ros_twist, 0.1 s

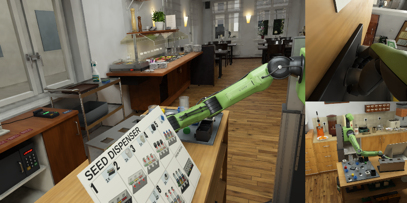R 506 -727 35, -8 -87 -49, 100 -10 0, 41, tips 15 17 124, 24 72 125, 7 73 125, -10 43 56. Base. Camera 1171 -203 519, -83 -47 -30, -47 88 -8

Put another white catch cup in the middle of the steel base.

twist: {linear: {x: 0.000, y: 0.000, z: 0.000}, angular: {x: 0.00, y: 0.00, z: 0.00}}
gripper: {position: 0.043}
thumb: {thumb_x: 0.000, thumb_y: -0.013, thumb_z: 0.001}
index: {index_x: 0.002, index_y: 0.013, index_z: 0.000}
middle: {middle_x: 0.000, middle_y: 0.014, middle_z: 0.002}
ring: {ring_x: 0.000, ring_y: 0.000, ring_z: 0.000}
cmd_vel: {linear: {x: 0.000, y: 0.000}, angular: {z: 0.00}}
